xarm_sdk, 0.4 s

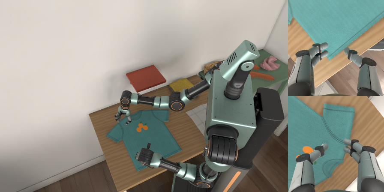R 648 -99 88, 17 13 -98, 97 -19 14, 39, tips 0 -29 145, 12 27 147, -12 27 147. L 421 136 88, 12 -37 -92, -99 5 -15, 40, tips 0 29 145, 12 -28 147, -12 -28 147. Base. Camera 242 697 1297, 20 -65 -74, -97 -26 -3
right.set_servo_cartesian([647.8, -98.9, 87.6, 171.8, -9.0, 80.2])
right.set_gripper_position(262)
right.move_thumb(0.0, -28.8, 145.4)
right.move_index(11.5, 27.1, 146.9)
right.move_middle(-11.5, 27.1, 146.9)
left.set_servo_cartesian([420.9, 135.6, 88.4, -170.6, -21.0, -96.2])
left.set_gripper_position(269)
left.move_thumb(0.0, 29.0, 145.2)
left.move_index(11.5, -28.0, 146.7)
left.move_middle(-11.5, -28.0, 146.7)
base.move(0.0, 0.0, 0.0)

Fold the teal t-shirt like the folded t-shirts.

right.set_servo_cartesian([652.2, -121.2, 78.3, 169.8, -2.9, 94.0])
right.set_gripper_position(265)
right.move_thumb(0.0, -28.5, 145.5)
right.move_index(11.5, 27.4, 147.0)
right.move_middle(-11.5, 27.4, 147.0)
left.set_servo_cartesian([419.7, 131.9, 78.4, -171.0, -22.0, -90.4])
left.set_gripper_position(271)
left.move_thumb(0.0, 28.9, 144.9)
left.move_index(11.5, -28.2, 146.2)
left.move_middle(-11.5, -28.2, 146.2)
